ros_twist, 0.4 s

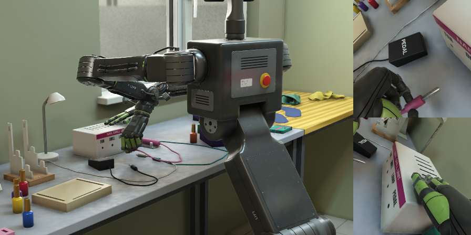R 559 51 54, -6 24 -97, 21 95 22, 35, tips 55 104 75, 24 147 92, 2 160 93, -21 151 89, -41 125 82. L 385 160 31, 4 -17 -98, 24 -95 18, 2, tips 18 -34 106, 18 -58 107, 7 -45 63, -10 -42 56, -22 -42 50. Base. Camera -1299 1276 573, 77 -60 -20, -62 -79 0

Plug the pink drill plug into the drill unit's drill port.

right_twist: {linear: {x: -0.001, y: -0.001, z: 0.000}, angular: {x: 0.00, y: 0.00, z: 0.00}}
right_gripper: {position: 0.019}
right_thumb: {thumb_x: 0.000, thumb_y: 0.000, thumb_z: 0.000}
right_index: {index_x: 0.010, index_y: 0.003, index_z: -0.007}
right_middle: {middle_x: 0.003, middle_y: -0.009, middle_z: 0.007}
right_ring: {ring_x: 0.006, ring_y: -0.013, ring_z: 0.012}
right_little: {little_x: -0.001, little_y: -0.004, little_z: 0.004}
left_twist: {linear: {x: -0.001, y: -0.001, z: 0.000}, angular: {x: 0.00, y: 0.00, z: 0.00}}
left_gripper: {position: 0.000}
left_thumb: {thumb_x: 0.000, thumb_y: 0.000, thumb_z: 0.000}
left_index: {index_x: 0.000, index_y: 0.000, index_z: 0.000}
left_middle: {middle_x: 0.000, middle_y: 0.000, middle_z: 0.000}
left_ring: {ring_x: 0.000, ring_y: 0.000, ring_z: 0.000}
left_little: {little_x: 0.000, little_y: 0.000, little_z: 0.000}
cmd_vel: {linear: {x: 0.000, y: 0.000}, angular: {z: 0.000}}
